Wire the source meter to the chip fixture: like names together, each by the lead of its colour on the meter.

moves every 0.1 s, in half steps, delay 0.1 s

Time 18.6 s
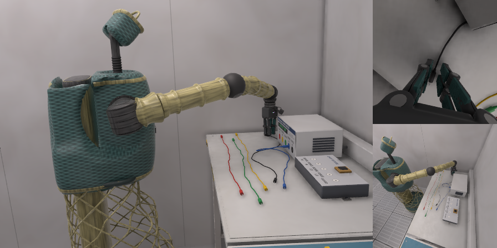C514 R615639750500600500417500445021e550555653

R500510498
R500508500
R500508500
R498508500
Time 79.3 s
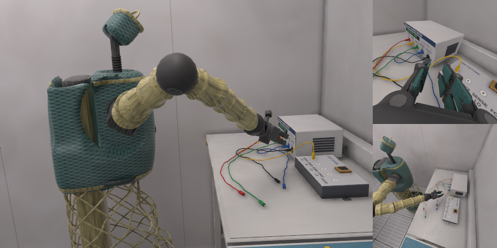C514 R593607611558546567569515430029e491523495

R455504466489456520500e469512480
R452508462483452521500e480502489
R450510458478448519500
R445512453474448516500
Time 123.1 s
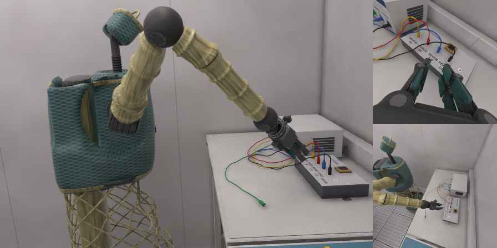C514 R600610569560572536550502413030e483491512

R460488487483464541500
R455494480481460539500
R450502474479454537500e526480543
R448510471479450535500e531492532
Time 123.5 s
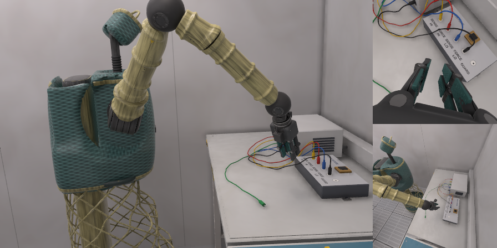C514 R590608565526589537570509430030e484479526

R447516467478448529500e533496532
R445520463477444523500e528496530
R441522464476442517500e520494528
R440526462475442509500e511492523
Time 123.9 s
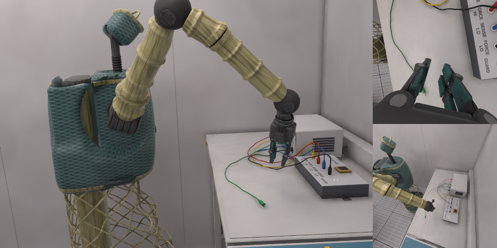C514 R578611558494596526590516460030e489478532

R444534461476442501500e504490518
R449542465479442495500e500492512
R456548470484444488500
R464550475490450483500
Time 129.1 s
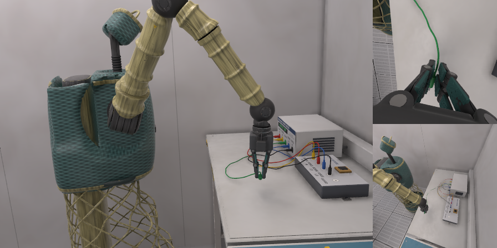C514 R562619551499600502597502475011e487467546

R569474505509558477500
R569480503512554470500
R567480503513550464500
R565480503514544458500
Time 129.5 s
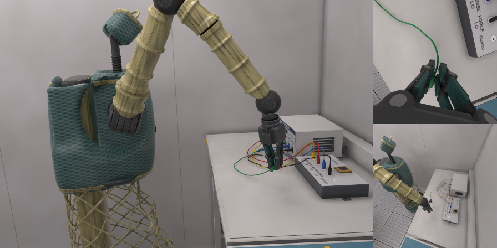C514 R577613553516598506576491436011e488465551

R563482504516540453500
R561482502517534449500
R561482502517530447500
R557482502519526445500
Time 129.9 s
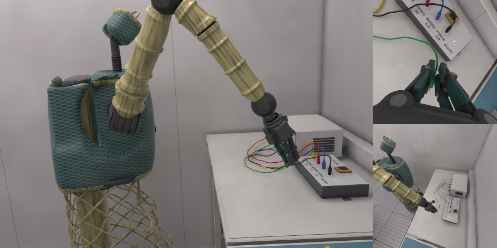C514 R591609554549587507548480415011e485466548

R555484503521520445500e491560392
R555490503523516444500e499584377
R555494503523514444500e514602379
R553500505523514444500e522622380
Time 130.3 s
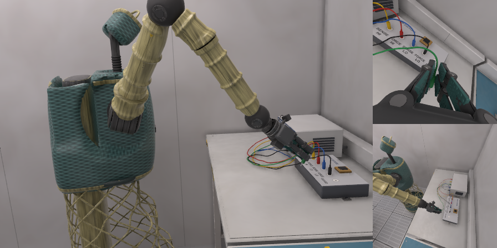C514 R603605554580559508524480405011e485477528

R551504505525514444500e530642383
R545510504523514446500
R538514501520512453500
R534518501515510462500
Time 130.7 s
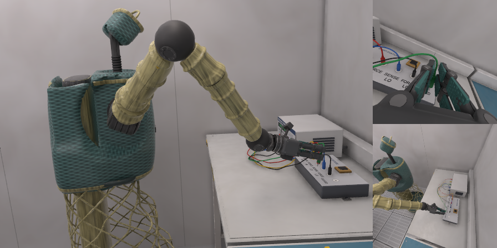C514 R616607554598519504505493400011e493512502

R531522502512508470500e545594476
R533532502505504481500
R538542501503502492500
R534540501
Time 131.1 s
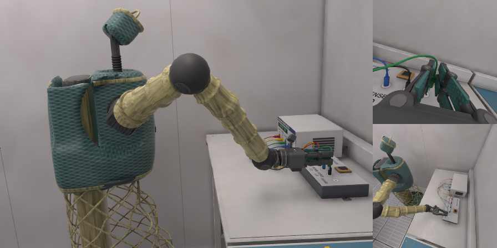C514 R623612554600501499499500400011e501525500

R523528503
R510512503
R502502502
hold
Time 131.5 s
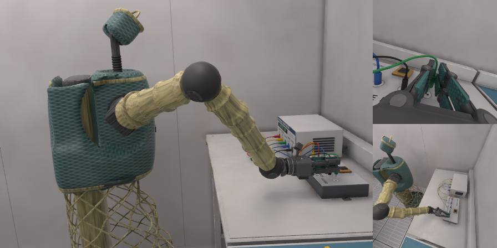C514 R628618554600500499499500400011e507530502

hold
hold
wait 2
R500500500
R500504500
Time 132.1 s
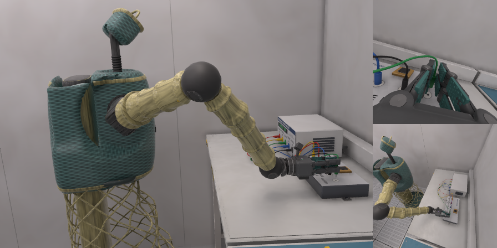C514 R628618554600500499499500400011e508530502

R498508500
R498510500
R500508500
R500508502
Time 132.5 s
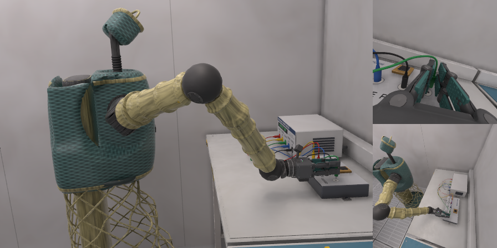C514 R628620554600500499499500400011e508531502

R498510502
R498510502
R500510500
R500510500e509498509
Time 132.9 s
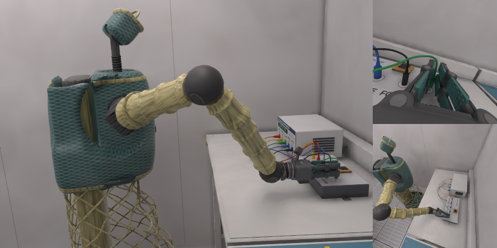C514 R628622554600500499499500400011e509532502

R500512500e509500509
R500514500e506506503
R500514500
R500518500
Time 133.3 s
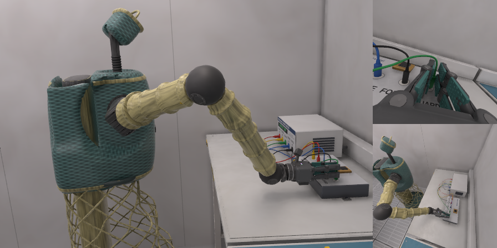C514 R628623554600499499499500400011e511533503

R500520500
R500522500
R502522500
hold
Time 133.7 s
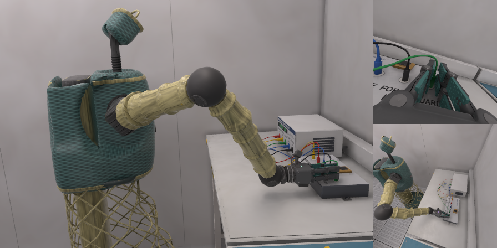C514 R628625554600498499499500400011e512534504

R502502500500500502500
hold
hold
hold
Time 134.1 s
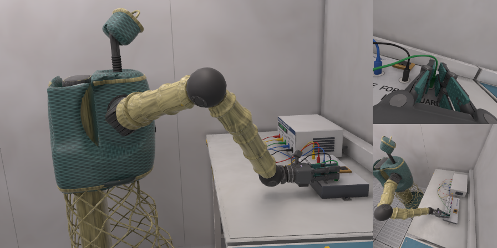C514 R628625554600499499499500400011e511534503

hold
hold
R500500500500500500500
hold
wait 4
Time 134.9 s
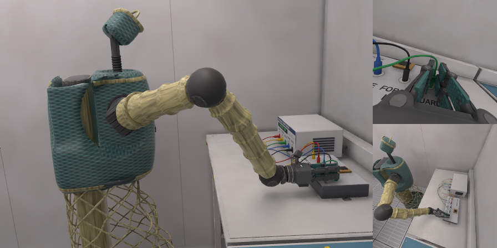C514 R628625554600498499499500400011e511534503

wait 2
R500500500500500500518
hold
R500498502
hold
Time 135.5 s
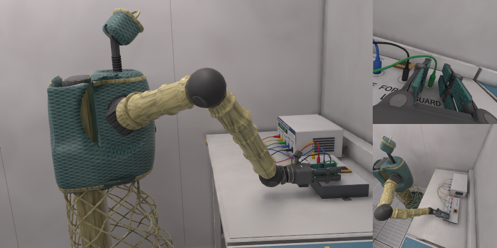C514 R628625554600499499499501400030e511535503

hold
hold
hold
R484496500498500502500
R466492501
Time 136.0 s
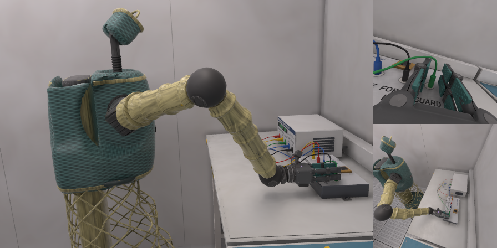C514 R628625554600499499499500400029e511534503

R446482501500500502500
R432474501e447486467
R425460500e437478466
R426448502e441456482
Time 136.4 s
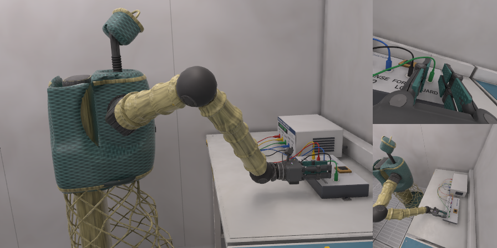C514 R617622554600500499499500400029e502532497

R430438503500500500540e455420510
R438426502500500500540e462398529
R444418502498500498540e449404523
R443412500500502498540e434414517
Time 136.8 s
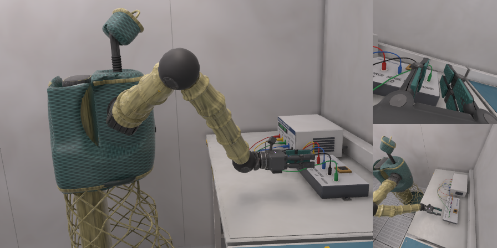C514 R602609554600501500500500400048e491516498

R445410497500502500540e424416518
R454416500500500500529e426422520
R460428501e442422534
R470446502e469420555
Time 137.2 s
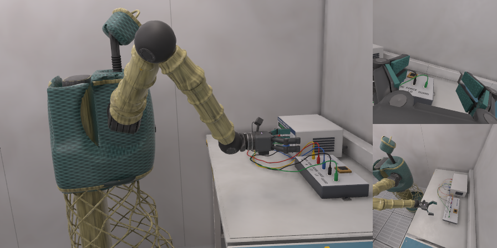C514 R590590554600500500500500400112e475498502

R482462500e493426564
R492478501e503452548
Re503482520
R500500498500502500500
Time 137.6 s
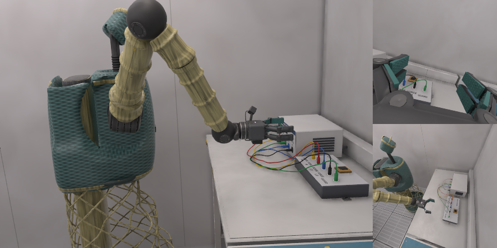C514 R586581554600500500500500400112e471484513

R500500498
hold
hold
hold
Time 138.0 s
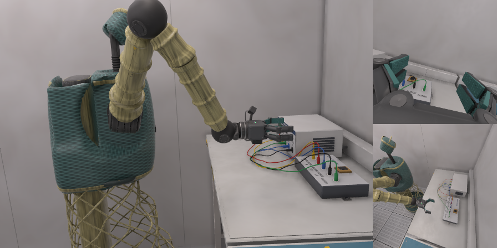C514 R586581554600500499499500400112e471483513

hold
hold
hold
hold
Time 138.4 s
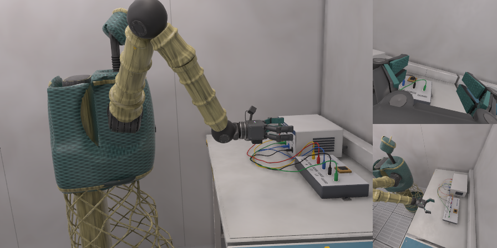C514 R586582554600500499499500400112e471483513

hold
hold
hold
hold
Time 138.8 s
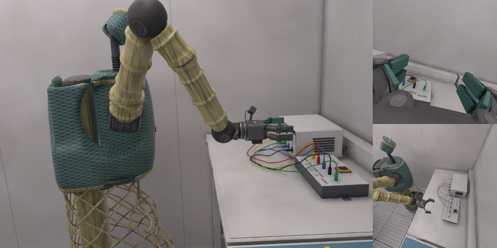C514 R586581554600500499499500400112e471483513

hold
hold
hold
hold
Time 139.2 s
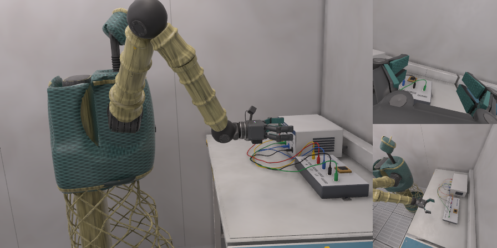C514 R586581554600500499499500400112e471483513

done
